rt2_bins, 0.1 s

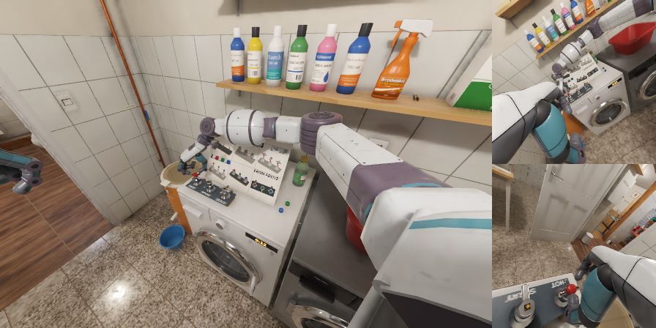R 837 -223 92, -1 1 -100, 37 93 0, 19, tips 24 30 134, 25 86 135, 9 54 92. L 581 179 398, 0 0 -100, -35 94 0, 28, tips 24 -24 133, 25 -92 135, 9 -54 93. Base. Head -37 37. Camera 178 -52 622, 64 -48 -60, -60 -80 0

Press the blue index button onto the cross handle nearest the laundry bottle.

0 125 126 132 128 128 128 214 128 128 128 128 128 128 128 128 128 128 128 128 128 128 128 194 128 128 128 128 128 128 128 128 128 128 128 128 128 128
